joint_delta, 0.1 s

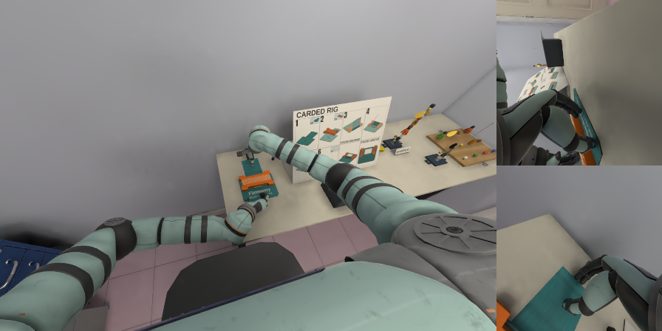R joints 44 30 -44 77 57 -84 69, 536 -158 18, -23 1 -97, 97 -1 -23, 37, tips 13 15 104, 18 64 105, 3 66 105. L joints 48 13 -92 95 -1 -62 40, 353 -126 11, 73 -1 -68, -4 100 -6, 44, tips 9 -12 104, 14 -69 105, 3 -68 105. Torso joints 308. Base. Head -15 51. Camera 95 -19 628, 56 -16 -81, -26 -97 2

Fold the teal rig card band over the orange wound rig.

R502499501495507497497497t500500500i500499500m500494500 L502496497483504508498499t504500500i503501500m500499501 B500500500
